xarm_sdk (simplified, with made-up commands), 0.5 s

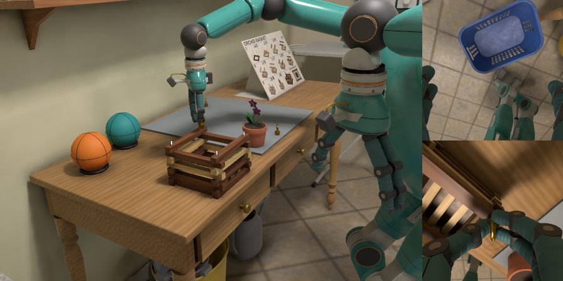R 609 -85 150, 0 -1 -100, 28 -96 1, 0, tips 0 -9 144, 12 7 144, -12 8 145. L 310 424 219, 0 0 -100, 56 -83 0, 126, tips 0 75 145, 12 -74 147, -12 -74 147. Base. Camera 478 954 514, 9 -92 -39, -100 -7 -5
right.set_servo_cartesian([608.8, -85.4, 149.6, 179.2, 0.1, 16.5])
right.set_gripper_position(0)
right.move_thumb(0.0, -8.7, 143.8)
right.move_index(11.5, 6.8, 144.4)
right.move_middle(-11.5, 8.2, 145.0)
left.set_servo_cartesian([310.0, 423.7, 218.5, 179.7, 0.1, 34.1])
left.set_gripper_position(850)
left.move_thumb(0.0, 75.1, 145.4)
left.move_index(11.5, -74.0, 146.6)
left.move_middle(-11.5, -74.0, 146.6)
base.move(0.0, 0.0, 0.0)

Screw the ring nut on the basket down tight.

right.set_servo_cartesian([607.9, -91.9, 150.7, 179.5, -0.6, -36.2])
right.move_thumb(0.0, -5.3, 143.0)
right.move_index(11.5, 4.0, 143.0)
right.move_middle(-11.5, 6.4, 144.6)
left.set_servo_cartesian([310.0, 423.6, 218.8, 179.7, 0.1, 34.1])
